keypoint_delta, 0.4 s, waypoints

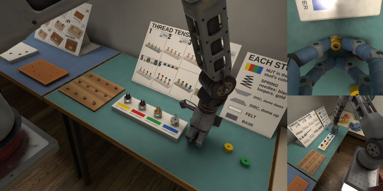R 220 552 462, -1 100 0, 58 0 81, 13, tips 18 -13 146, 18 16 146, -18 6 146, -18 -7 146. Base. Camera 575, 4 62 79, 100 -6 0

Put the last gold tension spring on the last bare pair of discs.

R492436508508499511492499490t500505498i500491497m500493497r500507497
